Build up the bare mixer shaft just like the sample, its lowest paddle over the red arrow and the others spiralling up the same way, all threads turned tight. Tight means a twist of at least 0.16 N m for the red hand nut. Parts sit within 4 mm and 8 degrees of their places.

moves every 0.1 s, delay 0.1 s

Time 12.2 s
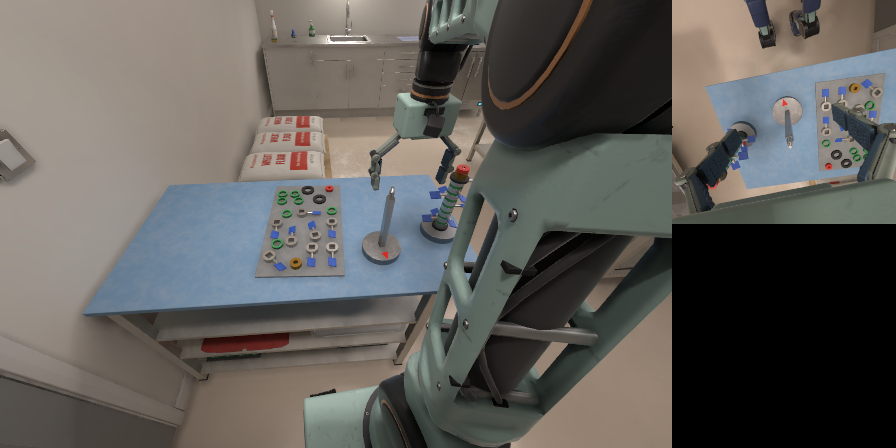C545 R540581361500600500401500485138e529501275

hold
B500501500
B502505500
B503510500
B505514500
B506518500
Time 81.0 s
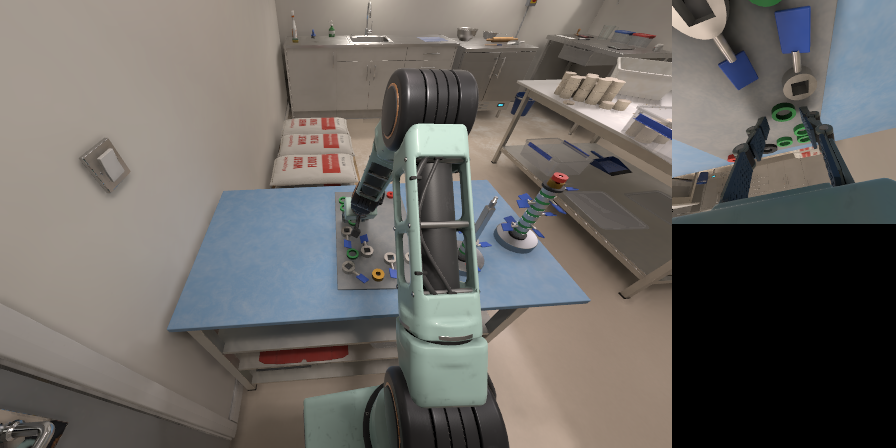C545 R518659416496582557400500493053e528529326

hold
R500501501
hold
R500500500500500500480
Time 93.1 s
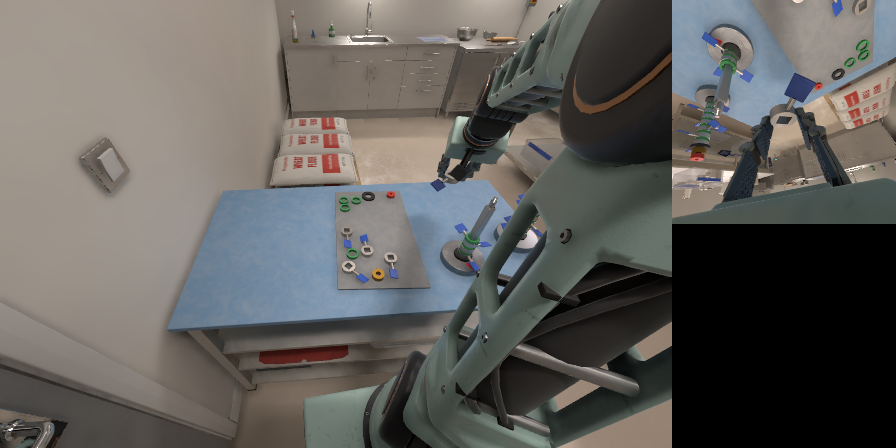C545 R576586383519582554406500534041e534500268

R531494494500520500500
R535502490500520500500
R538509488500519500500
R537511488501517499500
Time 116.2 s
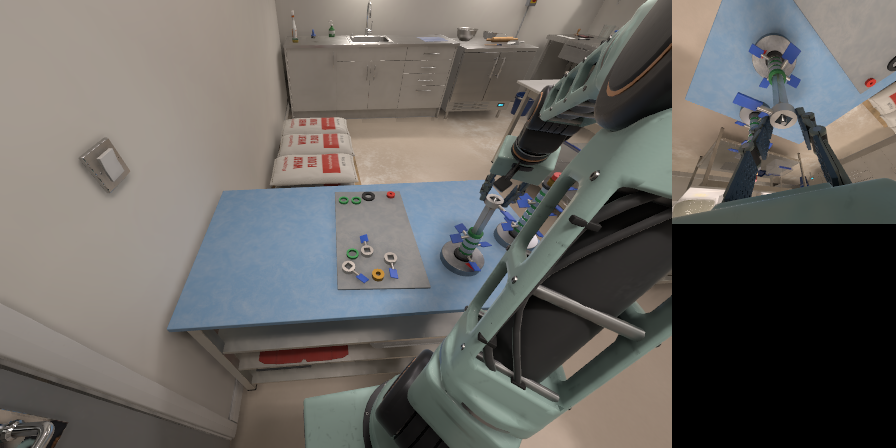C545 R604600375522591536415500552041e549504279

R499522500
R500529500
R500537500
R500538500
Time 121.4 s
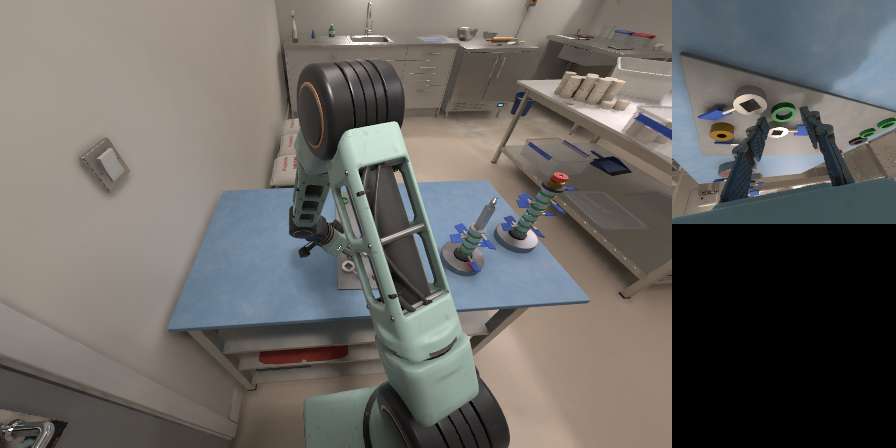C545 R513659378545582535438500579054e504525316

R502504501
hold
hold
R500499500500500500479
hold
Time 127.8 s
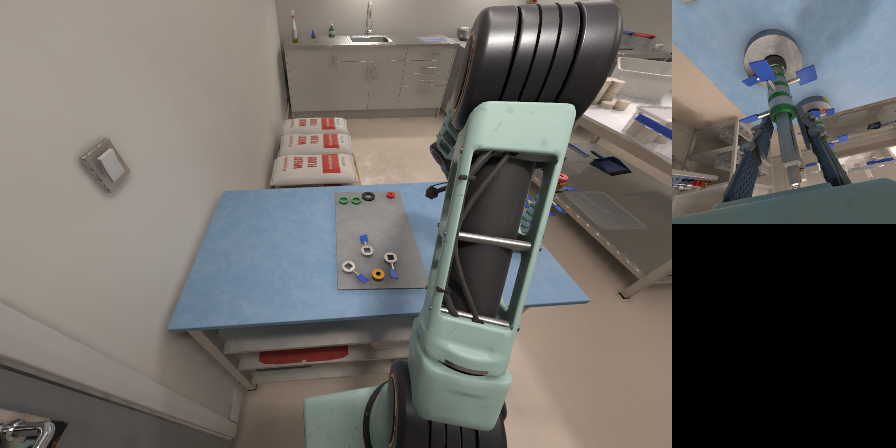C545 R604623375557582502497500600040e540514307

hold
R497498500
R492493500
R482486499
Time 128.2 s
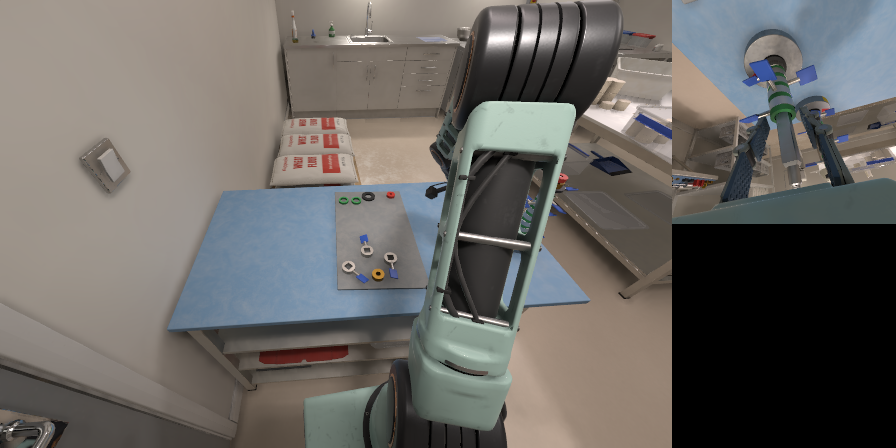C545 R603623375557582502497500600053e539514307

R471479499
R461483499499502500500
R455496498499505500500
R452509497499508500500
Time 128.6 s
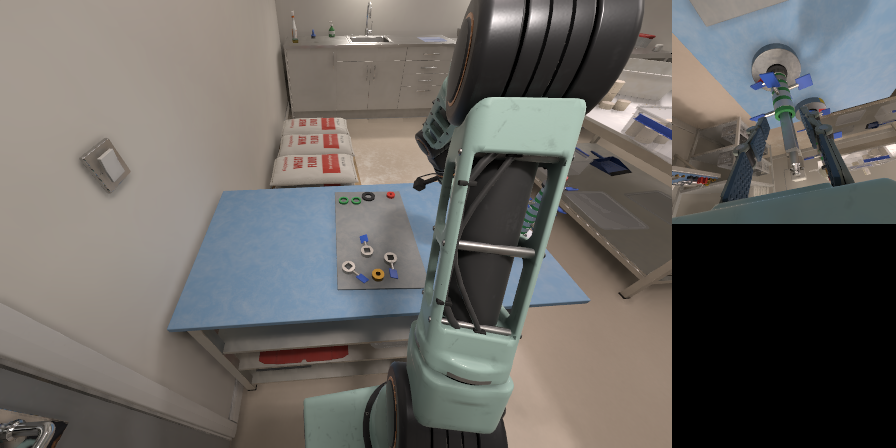C545 R591616375557582502497500600053e535511302

R452517497499509500500e487508513
R451520498500510500500e487510516
R452521497500510500500
R451521497499509500500
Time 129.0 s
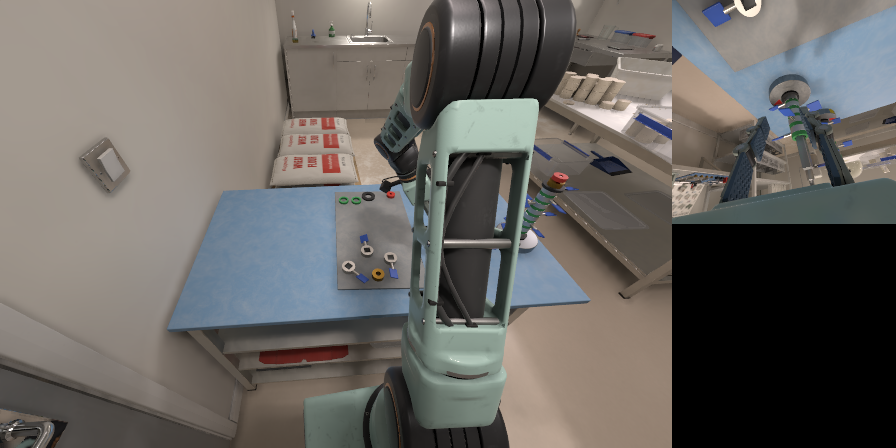C545 R570622373557582494511500599053e528513307

R451521497499509500500
R451522497500510501500
R451521498500510501500
R451521498500509501500
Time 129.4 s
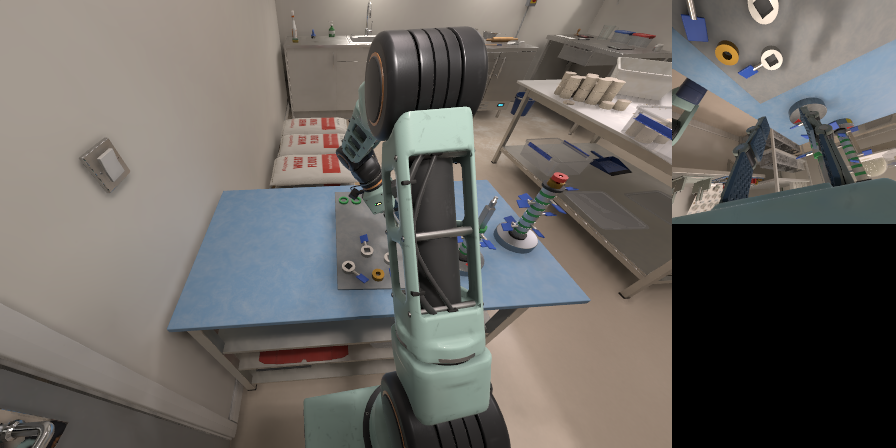C545 R548631372556581485525500597053e520519314

R451521497500509500500
R452521497500509500500e482520516
R451521497500509501500e483522516
R453520497500509501500e481522514
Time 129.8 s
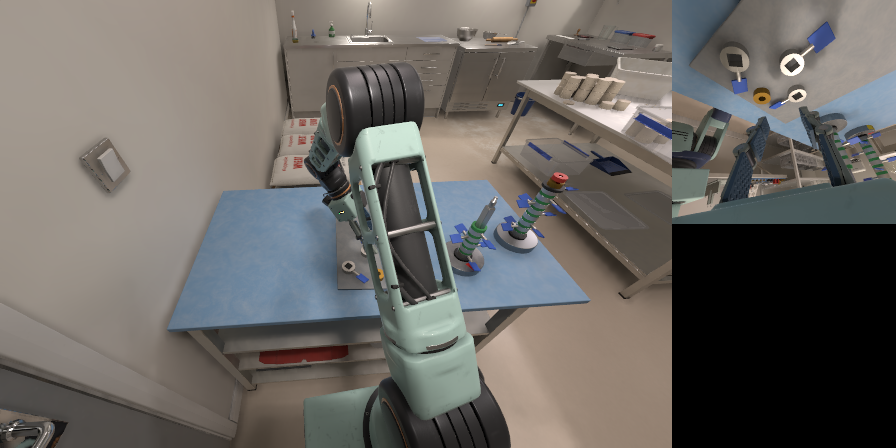C545 R526640371554581477538500592053e510528322

R455520497500509500500e480523512
R463516498500507500500
R474512499500505501500
R486506499501503501500
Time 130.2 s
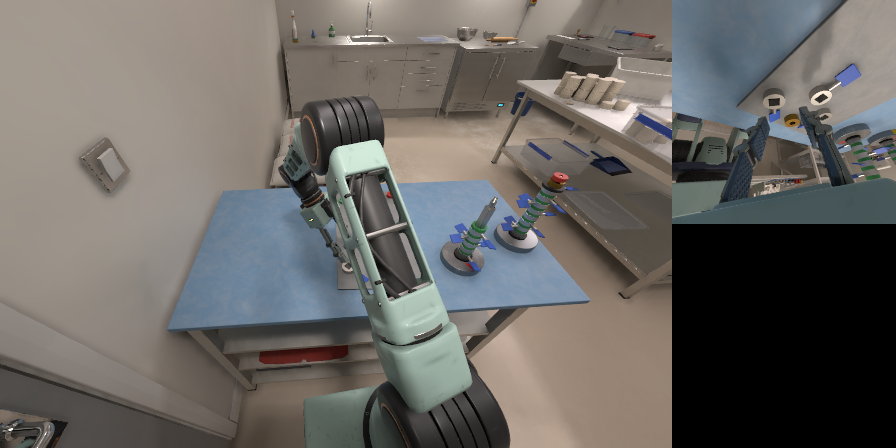C545 R507648369551581471550500587053e502538327

hold
hold
hold
hold
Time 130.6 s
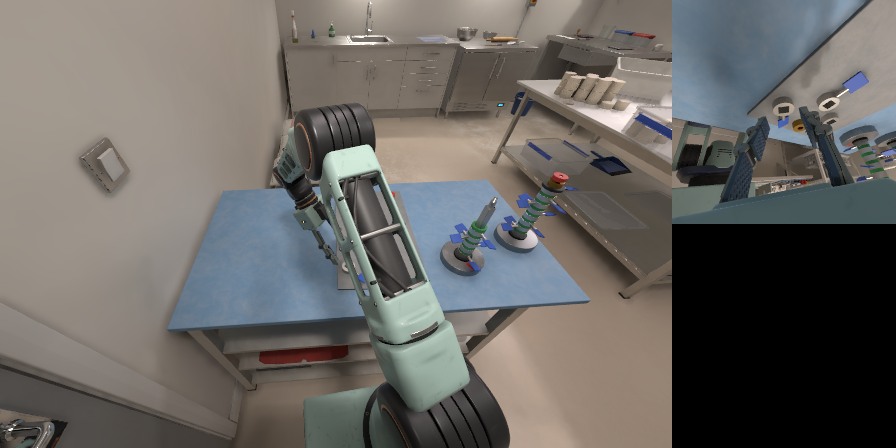C545 R503650369549582470552500585053e500540328

hold
R502504499
R505509497
R508514495
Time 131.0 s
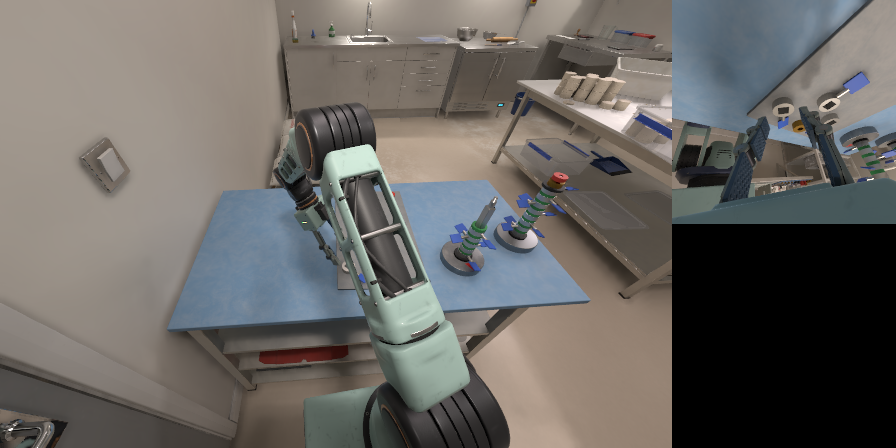C545 R504651369549582470552500585053e500540328

R510517494
R509515495
R507512496
R505508496
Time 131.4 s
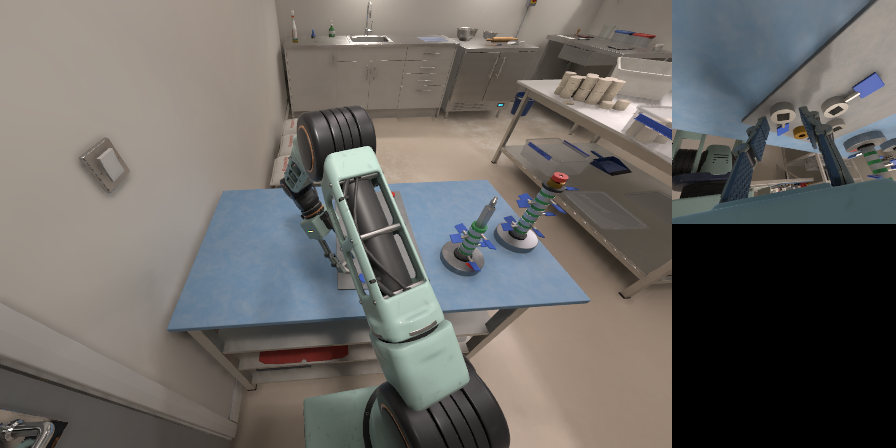C545 R508658367549582470552500585053e501541329

R504507497
hold
hold
R500500500500500500482
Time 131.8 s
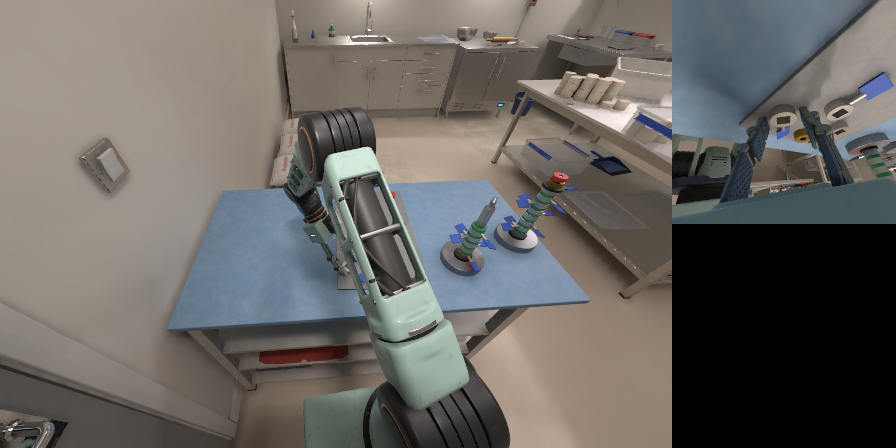C545 R509660366549582470552500585053e501542330

hold
hold
hold
hold
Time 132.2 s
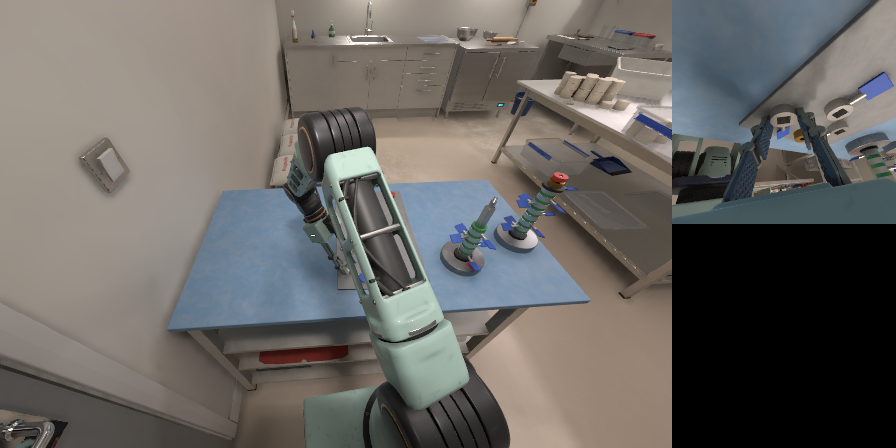C545 R509660366549582470552500585041e501542330

hold
R499499500
R499493500500500500490
R501485500
R505472500499499500500
R510461501499497500500e513476487
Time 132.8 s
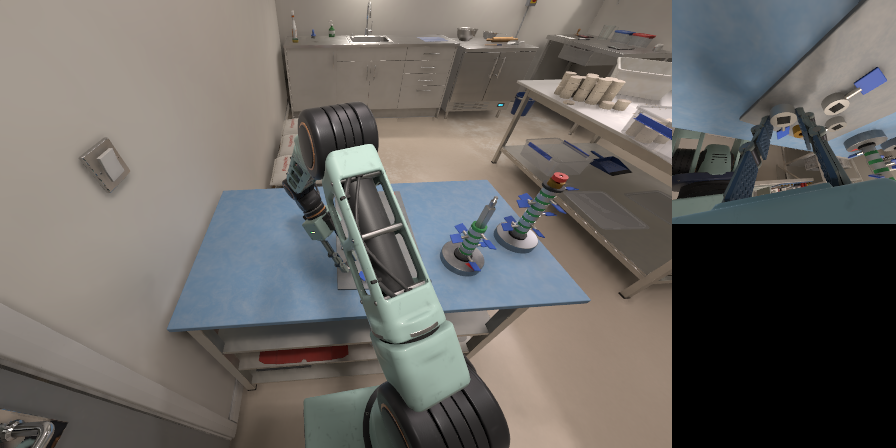C545 R510655365549582470552500586040e501540328

R520458502500494500500
R530459503500490500500
R534461503499489499500
R535461503499489499500
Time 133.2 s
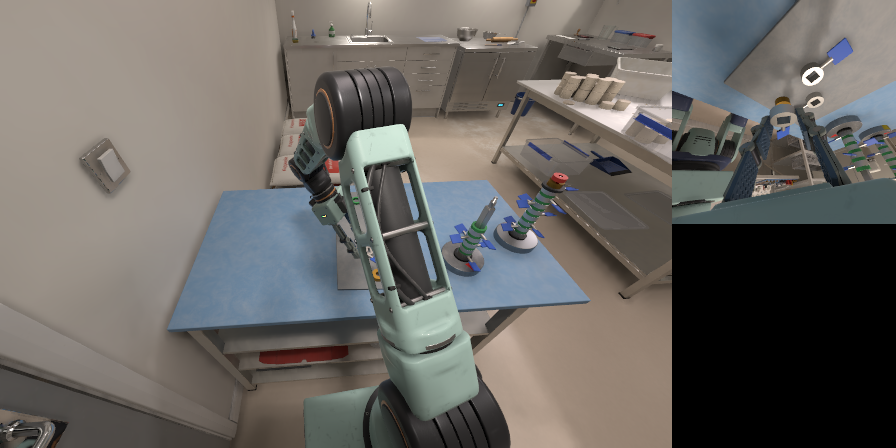C545 R518640366551582475543500590040e508528321

R534463503500489499500
R535462503500488499500
R535462503500488499500
R535462504499489500500
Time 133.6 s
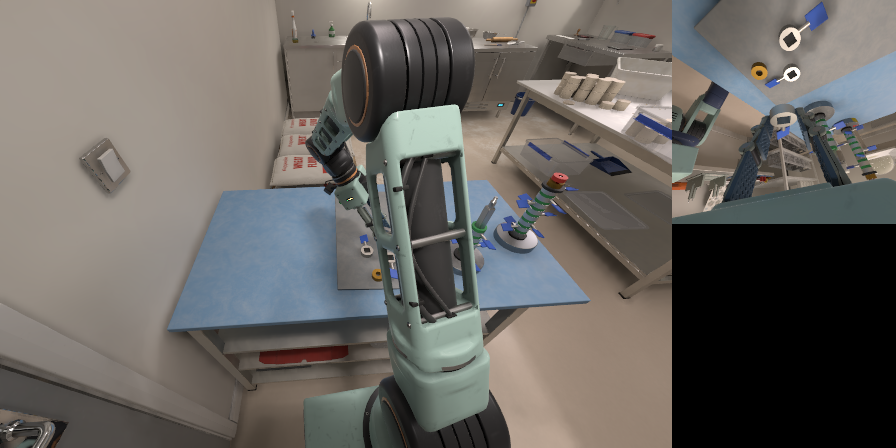C545 R533623368555582484527500596040e515517310

R535462503499489500500
R534462503500489499500
R536462503500488499500
R537465503500488500500
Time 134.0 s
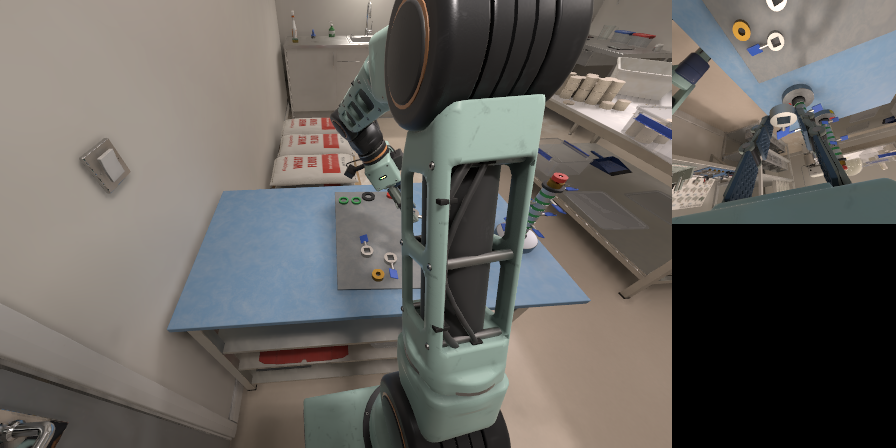C545 R548607369557582494509501600040e523508297

R540469504500488500500
R543473504500488499500
R546479504500488499500
R547486504500488499500
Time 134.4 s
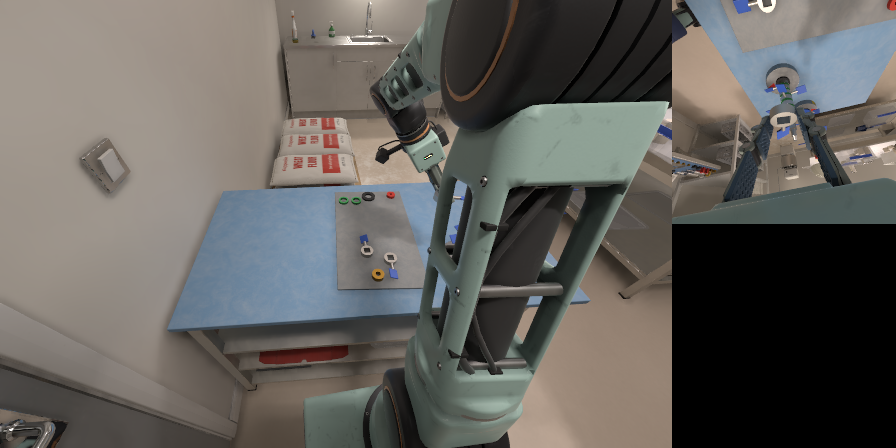C545 R569592371557582506488501599040e529504286

R549491505500488500500
R549496505501488500500
R549498504501489499500
R544499503500490499500
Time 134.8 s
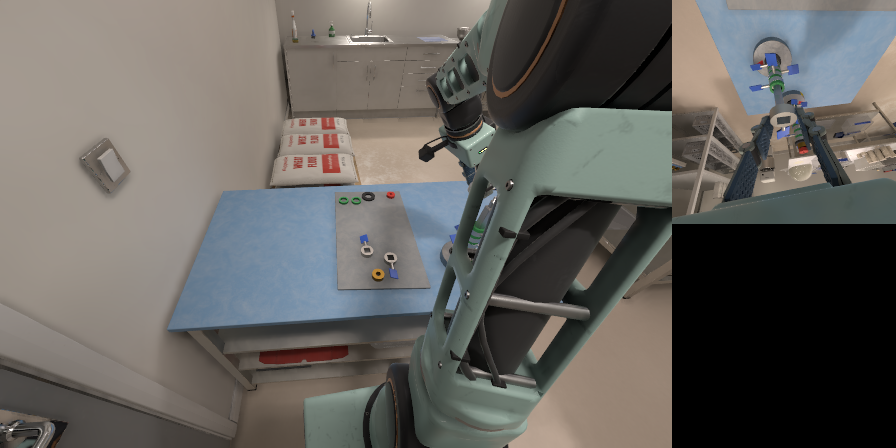C545 R590589373554582516471501596040e533503281

R532499503500492500500
R520499502501495500500
R509499501
R502500501500500499500
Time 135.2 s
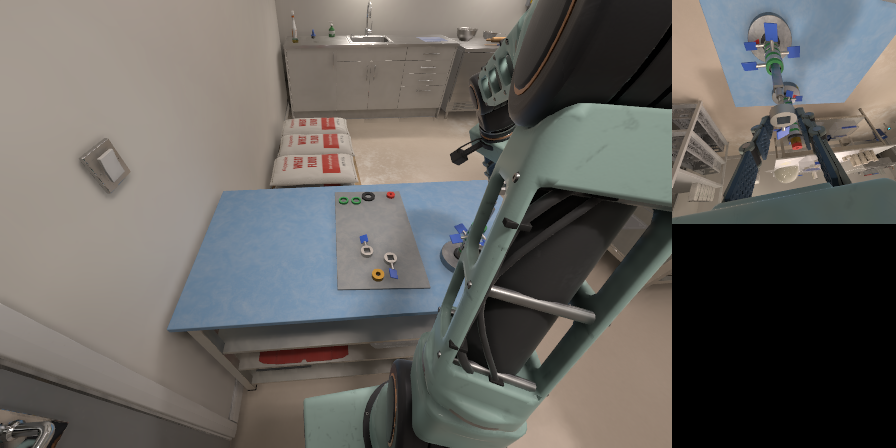C545 R603589374552582522461500592040e536503282

hold
hold
R500504499
R500510500
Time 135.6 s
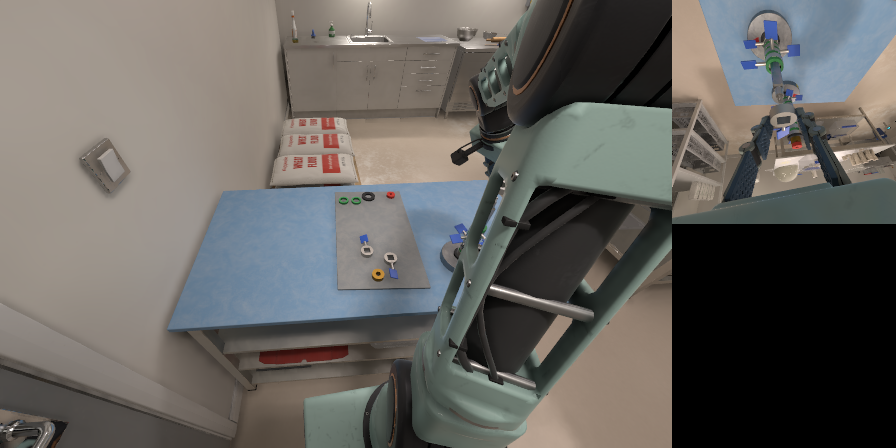C545 R603589374553582522461501592040e536503282

R500514500
R499515500
R500515500
R500515500
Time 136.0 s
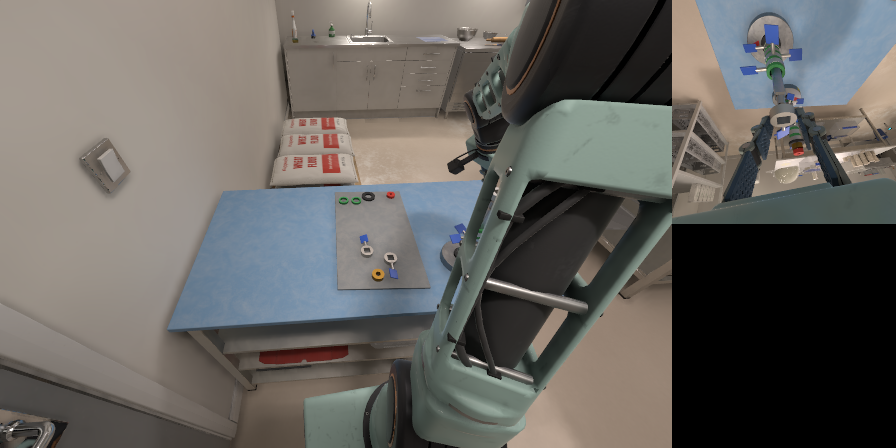C545 R603594374553582521461501592040e536503284

R500516500501499500500
R500516500
R500515500
R500517500
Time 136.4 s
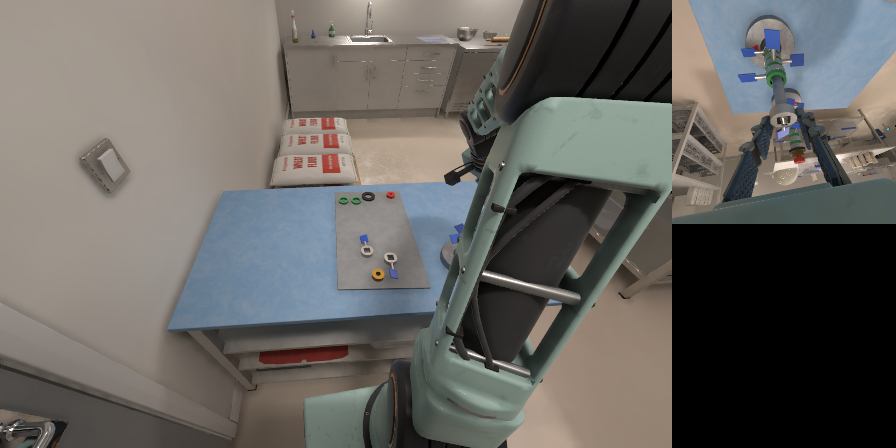C545 R603601375553582523461500592040e537504286

R500525500
R500533500e504507517
R500531500e504507516
R500525499e502506514
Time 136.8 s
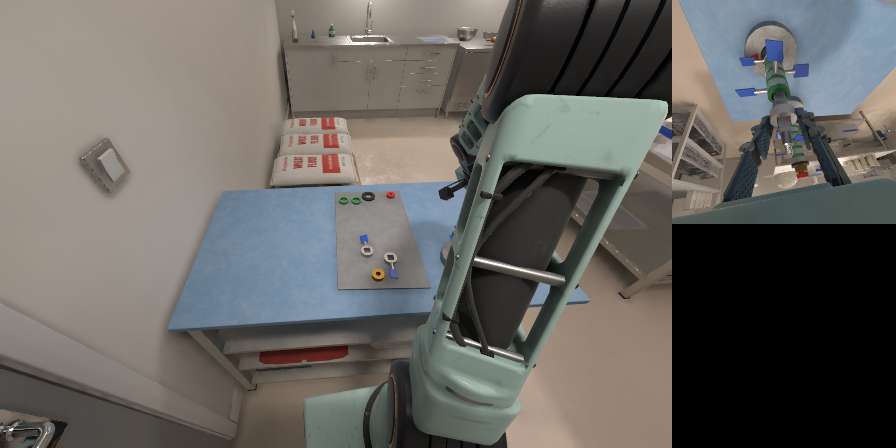C545 R604614375553582522461500592040e538506292

R499516500e500505510
R499511500e500504507
Re500502504
hold
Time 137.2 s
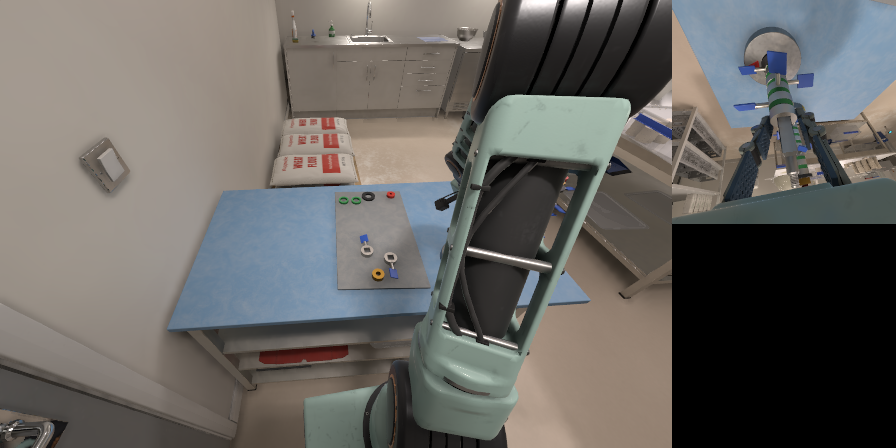C545 R604621375553582523461500592040e538508297

hold
R500500500500500500513
hold
hold
hold
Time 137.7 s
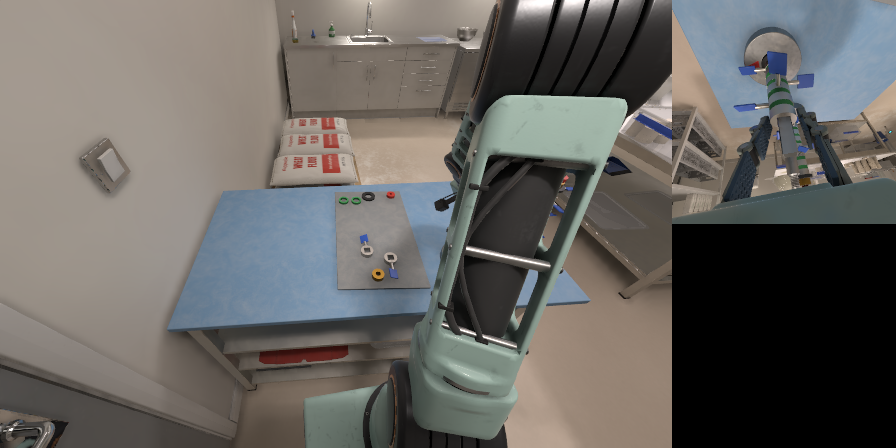C545 R604621375553582523461500592045e538508297

R499500500
R495496498
R489490495
R480483493
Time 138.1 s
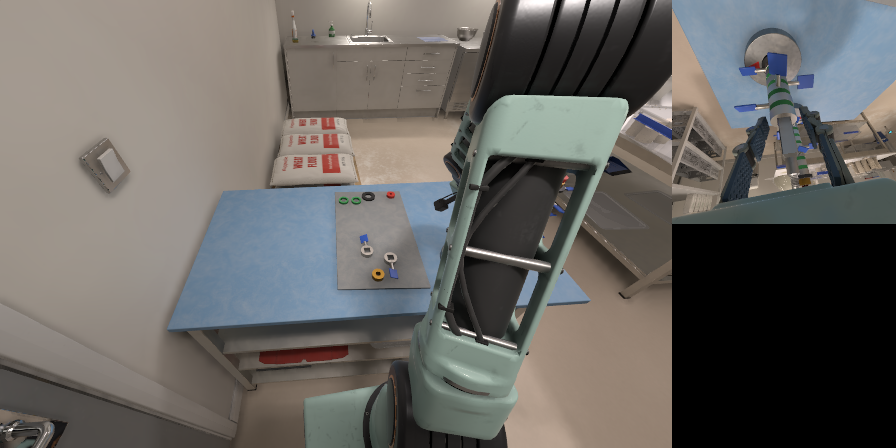C545 R603620374553582523461500592054e537508296

R472479493
R468487501499499500500
R468498512499498500500
R467509524499497500500
